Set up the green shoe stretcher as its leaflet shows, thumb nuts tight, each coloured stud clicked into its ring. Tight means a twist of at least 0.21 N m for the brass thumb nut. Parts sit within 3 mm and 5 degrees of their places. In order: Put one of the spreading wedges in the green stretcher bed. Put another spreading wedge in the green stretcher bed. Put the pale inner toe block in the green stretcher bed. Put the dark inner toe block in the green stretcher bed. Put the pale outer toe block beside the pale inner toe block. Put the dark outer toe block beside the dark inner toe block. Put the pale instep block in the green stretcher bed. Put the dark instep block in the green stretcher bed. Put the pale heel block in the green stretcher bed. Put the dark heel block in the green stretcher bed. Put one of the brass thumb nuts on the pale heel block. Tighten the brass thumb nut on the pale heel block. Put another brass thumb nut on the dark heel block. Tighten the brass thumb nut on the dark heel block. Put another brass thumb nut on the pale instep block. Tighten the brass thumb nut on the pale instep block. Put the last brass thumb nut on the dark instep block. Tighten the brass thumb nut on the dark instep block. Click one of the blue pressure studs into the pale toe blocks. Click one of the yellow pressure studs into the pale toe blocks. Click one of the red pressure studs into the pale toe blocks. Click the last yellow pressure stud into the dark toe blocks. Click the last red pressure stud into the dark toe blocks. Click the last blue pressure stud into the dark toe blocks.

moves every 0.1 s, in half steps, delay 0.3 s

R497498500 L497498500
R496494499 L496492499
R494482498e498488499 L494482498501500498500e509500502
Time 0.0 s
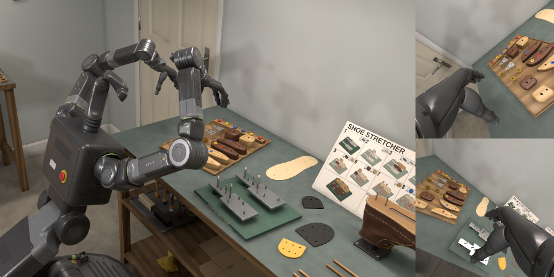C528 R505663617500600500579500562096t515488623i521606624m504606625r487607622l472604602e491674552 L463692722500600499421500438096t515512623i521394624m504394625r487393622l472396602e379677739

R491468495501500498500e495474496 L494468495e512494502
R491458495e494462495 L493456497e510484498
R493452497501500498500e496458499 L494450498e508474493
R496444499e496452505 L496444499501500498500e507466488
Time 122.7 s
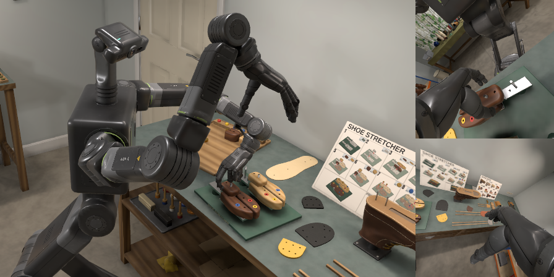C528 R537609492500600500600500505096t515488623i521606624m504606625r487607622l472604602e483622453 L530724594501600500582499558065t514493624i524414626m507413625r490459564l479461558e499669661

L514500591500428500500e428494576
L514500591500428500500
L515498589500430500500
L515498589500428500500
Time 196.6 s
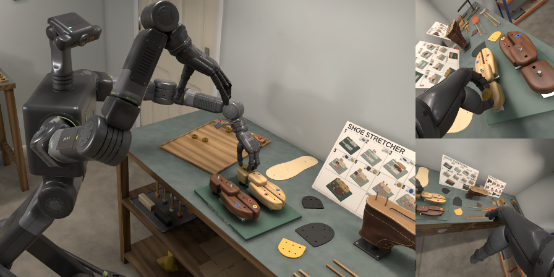C528 R499609512500600500600500505096t515488623i521606624m504606625r487607622l472604602e445622472 L547728627500600500432500573029t518475624i525432626m506430625r490458556l478459551e462677679

L496458505r500500502
L487440523500494500500r500500502l501500502e493466528
L472438554500482500500r500500502
L452458588500472500500r500500502l500500502
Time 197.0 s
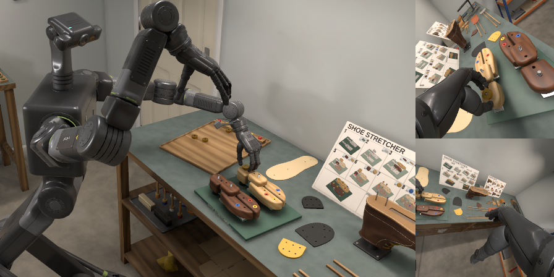C528 R499609512500600500600500505096t515488623i521606624m504606625r487607622l472604602e445622472 L547727627500600500432500573036t515479624i524427625m506428626r490459563l478460556e462676679

L439478610500466500500
L434492619500464500500
L435498622499462502500
L434498619499462502500l501501501e411486572
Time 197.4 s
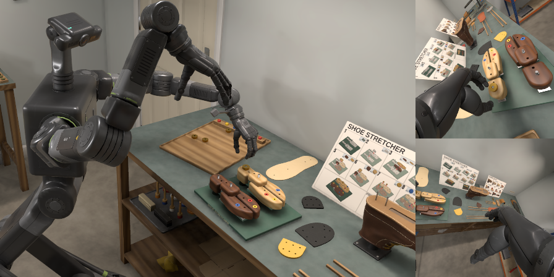C528 R499609512500600500600500505096t515488623i521606624m504606625r487607622l472604602e445622472 L541717639500600500423500564036t515479624i524427625m506428626r490459566l478460558e452670694

L434498619500460500500e406480565
L434498619500462500500
L434500619500462500500
L433498621502462501500
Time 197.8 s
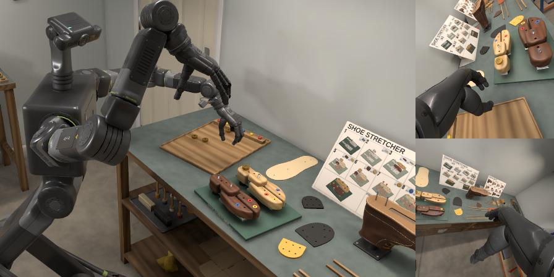C528 R498609512500600500600500505096t515488623i521606624m504606625r487607622l472604602e445622472 L528717663500600500409500542036t515479624i524427625m506428626r490459566l479461559e433668710

L433498621502462501500
L434500619499462502500
L437506619500462500500
L437516616500462500500
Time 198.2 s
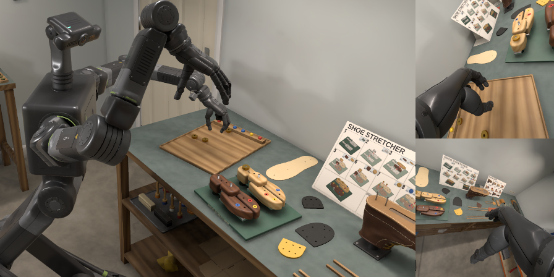C528 R498609512500600500600500505096t515488623i521606624m504606625r487607622l472604602e445622472 L515717687500600500401500516036t515479624i524427625m506428626r490459566l479461560e415665718

L438532615500464500500
L445552600500468500500
L457572579502474501500
L473578553502482501500
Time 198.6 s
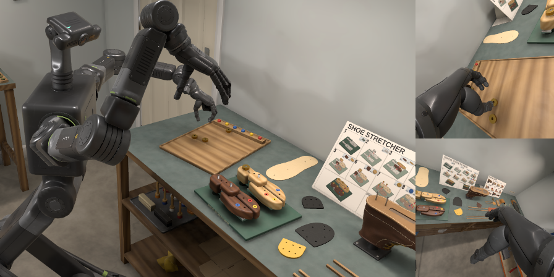C528 R498609512500600500600500505096t515488623i521606624m504606625r487607622l472604602e445622472 L504718708501600500400501493036t515479624i524427625m506428626r490459566l479461560e402662721

L485572529
L494550511500496500500
hold
L500504497
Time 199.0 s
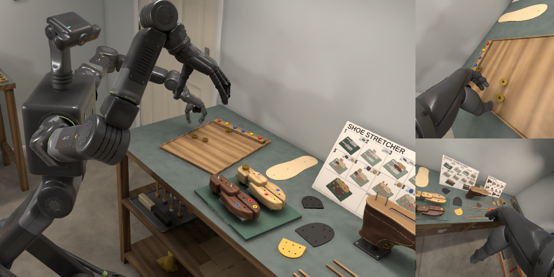C528 R498609512500600500600500505096t515488623i521606624m504606625r487607622l472604602e445622472 L495731725500600500403500475036t515479624i524428625m506428626r490459566l479461560e396661722

hold
hold
hold
hold
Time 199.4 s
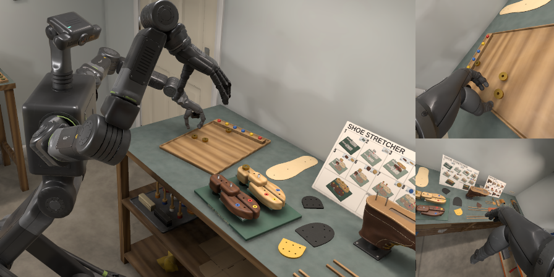C528 R498609512500600500600500505096t515488623i521606624m504606625r487607622l472604602e445622472 L494738727500600500404500473036t515479624i524428625m506428626r490459566l479461560e397662721

L501498496
L502498494
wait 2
L501496498
hold
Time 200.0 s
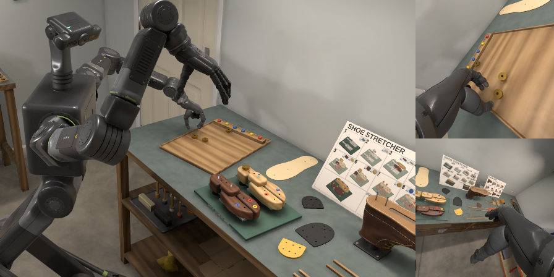C528 R498609512500600500600500505096t515488623i521606624m504606625r487607622l472604602e445622472 L494738726500600500404500473036t515479624i524428625m506428626r490459566l479461560e397662721

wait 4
Le502496501
hold
Le502496501
Le502498501
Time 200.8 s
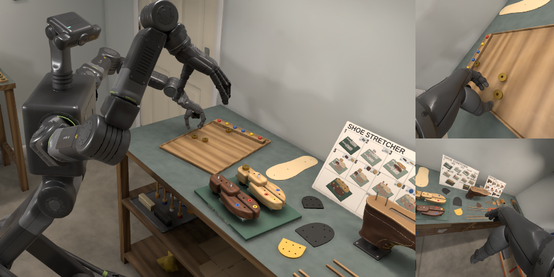C528 R498609512500600500600500505096t515488623i521606624m504606625r487607622l472604602e445622472 L494738726500600500404500473036t515479624i524428625m506428626r490459566l479461560e397662721

Le502496501
L498498499e502496501
Re499500502 Le504486501
hold
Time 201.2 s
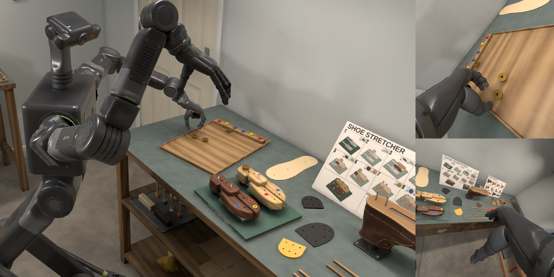C528 R498609512500600500600500504096t515488623i521606624m504606625r487607622l472604602e445622472 L494738726500600500404500473036t515479624i524428625m506428626r490459566l479461560e398662721

hold
hold
hold
hold
